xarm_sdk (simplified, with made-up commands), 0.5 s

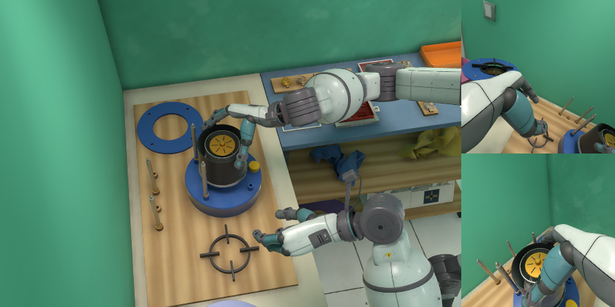R 828 -295 1016, 55 33 -77, 53 -85 1, 119, tips 22 -15 150, 30 135 151, 6 132 154. L 735 -14 1078, 49 -59 -65, -77 -64 0, 31, tips 21 -23 153, 22 -94 155, 9 -55 93. Base. Camera 852 490 2049, -3 -59 -81, -100 7 -1
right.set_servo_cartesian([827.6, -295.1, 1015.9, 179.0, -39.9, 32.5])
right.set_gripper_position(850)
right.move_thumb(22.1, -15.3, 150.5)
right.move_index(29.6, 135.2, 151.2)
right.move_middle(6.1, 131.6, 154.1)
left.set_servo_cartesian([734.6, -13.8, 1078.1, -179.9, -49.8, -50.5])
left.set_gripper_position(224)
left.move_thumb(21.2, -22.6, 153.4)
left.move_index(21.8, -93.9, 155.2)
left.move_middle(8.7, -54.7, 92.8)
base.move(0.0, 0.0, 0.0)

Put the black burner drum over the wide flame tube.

right.set_servo_cartesian([826.3, -296.3, 1020.1, 179.5, -40.2, 32.7])
right.move_thumb(21.9, -16.7, 149.5)
right.move_index(29.6, 136.3, 150.6)
right.move_middle(6.1, 132.8, 154.1)
left.set_servo_cartesian([734.4, -13.8, 1078.5, -179.9, -49.9, -50.5])
left.set_gripper_position(223)
left.move_thumb(21.4, -22.3, 153.4)
left.move_index(21.8, -94.1, 155.2)
left.move_middle(8.6, -54.7, 92.9)
